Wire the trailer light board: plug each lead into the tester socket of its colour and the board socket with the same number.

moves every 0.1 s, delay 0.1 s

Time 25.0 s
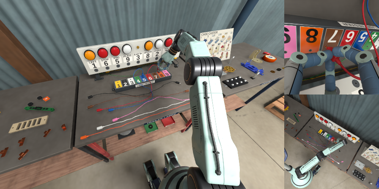C549 R526619414449586496414449493004t500494642i511503644m488503644e554561330 E482550

R467507501499498512500
R474506500500499508500
R480505499500500506500i470490478m530491478
R490502499500500503500
R497501500t500511493
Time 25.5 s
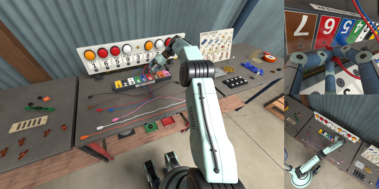C549 R513620414438578494422437492004t500494642i511503644m488503644e552563332 E482550

Ri470491478
hold
R500501500m531491478
R500503500500500501500
R500506500500500502500i469491478
R501507501500500502500
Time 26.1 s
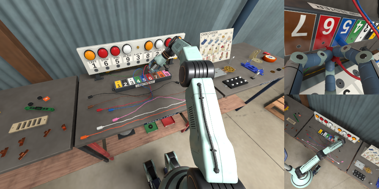C549 R513622414437577494423436492004t500494642i511503644m488503644e552564332 E482550

R501506501500500502500
R501505500i469491477m531491477
R500505500
R500506500t500510494
R500507500
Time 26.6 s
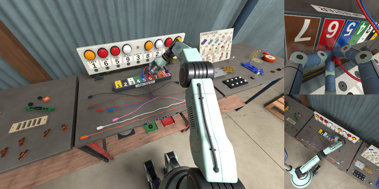C549 R513625415435576494425435492004t500494642i511504644m488503644e552565333 E482550

R500508500i470491478m531491478
R499510500
R499511500
R499512500t500508495m531491478
R499510500
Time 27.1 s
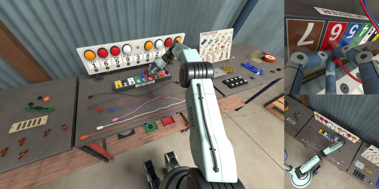C549 R514627415435576494425435491004t500495641i511505644m488505644e552566333 E482550

R499509500
Rt500507496
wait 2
R499506500t500506496
R498503500
R498501500
R499499500i469490478
Rt500507496i468490476m532490476
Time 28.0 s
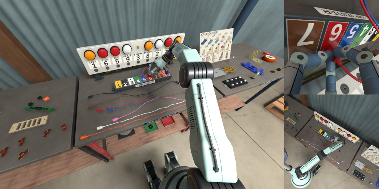C549 R514626414435576494425435492004t500495642i511505644m488504644e552566333 E482550

Ri468490476m533490475
Rt500507496
Rm532491476
Rt500505497i474492483m524490483
Rt500502499i491497496m510497496
Rt500499500i501501500m499501500
Rt500497500i502502500m498502500
R500500500t500495500i504503500m496503500
R501498500t500488503i506505501m494506501
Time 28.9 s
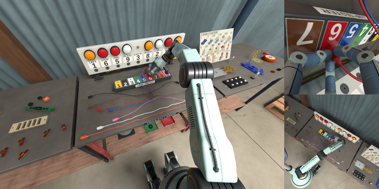C549 R513626414435576494424435492011t500491642i514506645m485505645e552566333 E482550

R502496500t500489503i506506501m494507501
R506491500500500498500t500491503i504504501m497504501
R510485499500501495500
R516477497499502491500t500497501
R522471494499503487500i500500501
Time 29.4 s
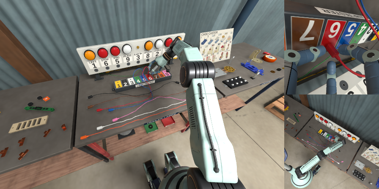C549 R518620414441580495420441493029t500478646i520511646m480511646e553562331 E482550

R526470489499505481500
R528473483498507476500
R528478479499507474500
R527484477500507473500
R527489475500505472500
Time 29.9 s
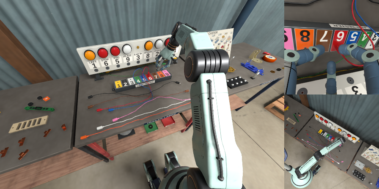C549 R533608406473596498404473503029t500477646i520511647m480511646e549543319 E482550

R526494474501504471500
R526499474501502471500
R527503473501499471500
R528509473501497471500
R528513473501495472500
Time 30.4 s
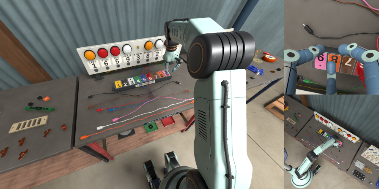C549 R549607393524597502403524507029t500477646i520511647m480511646e542530306 E482550

R527518473500492473500
R527522474499490474500
R525526477498488477500
R522529481498488481500
R518530486499489486500
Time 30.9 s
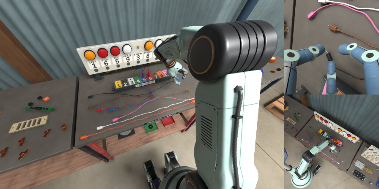C549 R566619379565575511426566490029t500477646i520511647m480511646e539526300 E482550

R514528491500491490500
R510525495500493493500
R506520498500495496500
R503511499
hold
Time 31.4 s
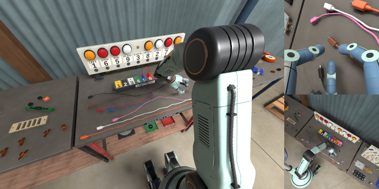C549 R571630377572567519435574482029t500477646i520511647m480511646e539529303 E482550

R500500500
hold
R501501501
R507504502500499500500
R512508503500498500500
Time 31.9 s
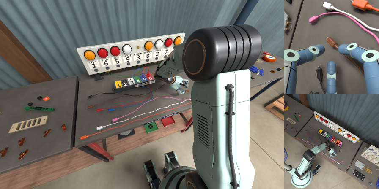C549 R573631377572567520436574482029t500477646i520511647m480511646e539529304 E482550

R516512504500497500500
R517512505500497500500
R515511504
R512510503
R508508503
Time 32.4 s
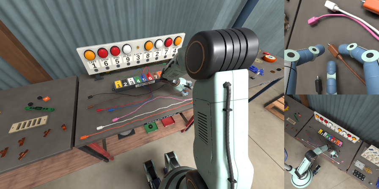C549 R580637379571567522436574480029t500477646i520511647m480511646e542531307 E482550

R505505502
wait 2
Ri500501500
hold
Rt500505501i494497500m504498501
R500501500t500511501i490494500m510495501
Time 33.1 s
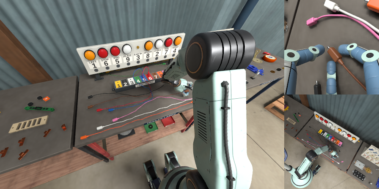C549 R582638380571567522436574480024t500480647i517510647m482510647e542532308 E482550

R500502500t500511500m510495500
R500503500t500507497i491495496m509495496
R500503500t500512492i482490488m518490488
R500503500t500515490i476488483m523488483
R500503500t500514491i475489482m525489482
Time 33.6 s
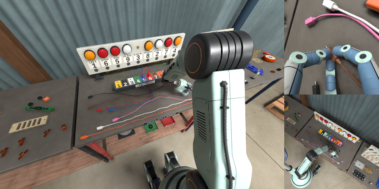C549 R582640380571567522436574480006t500492643i512503645m487504645e542533309 E482550

Rt500515490i471488479m528488479
R500502500t500516490i471488478
Rm528488479
hold
Rm529489479
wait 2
R499492500499501501500
R496482501499503503500
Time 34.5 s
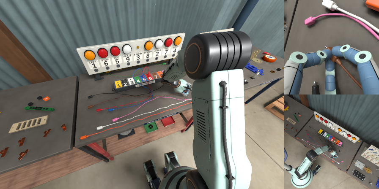C549 R581639380571567521436574480005t500493643i511503645m488503645e542532308 E482550

R493470504500507505500
R489465508501510508500t500514491i470489478
R484468515501513514500
R480475521501515519500
R478484526501515522500
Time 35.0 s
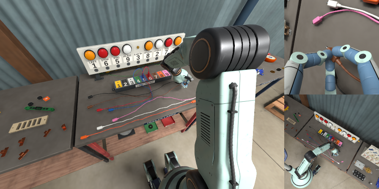C549 R572622387556583508417556498005t500493643i511503645m488504645e543529305 E482550

R477491528501514524500
R478495528501512526500
R478496528502510527500i470490477
R479497528502507528500m530489478
R479498527502505528500
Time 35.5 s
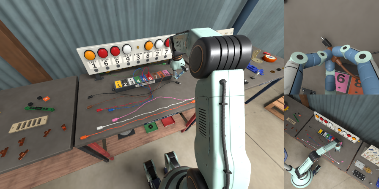C549 R559620402511599502402511515005t500494642i511503645m488504645e549538315 E482550

R479499527503504528500
R480499526503502528500i469490477m530490478
R477500525504500529500
R474501523504499528500
R470503519504499525500
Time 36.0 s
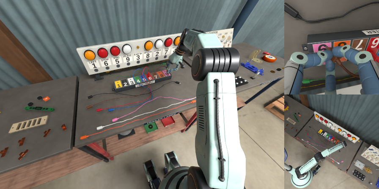C549 R544619415462592507409461515004t500494642i511503645m488504645e557550324 E482550

R466505514504499522500t500513492
R465506509503499518500
R468506504502499513500
R474506501501500508500m531490478
R481504499500501505500
